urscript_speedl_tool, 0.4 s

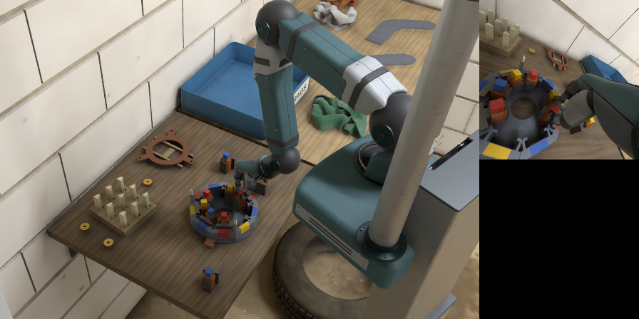R 61 1134 1076, -14 99 -7, -52 -1 86, 9, tips 15 30 124, 15 62 126, 6 45 63. Base. Camera 1214, 3 68 73, 100 -5 0

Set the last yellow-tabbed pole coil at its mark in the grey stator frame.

speedl(in_tool([0.000, 0.003, -0.017, 0.00, 0.00, 0.00]), a=5)
rq_move(219)
set_thumb([-0.003, 0.001, 0.000])
set_index([0.000, 0.000, 0.000])
set_middle([0.000, -0.004, 0.009])
set_base([0.000, 0.000, 0.000])
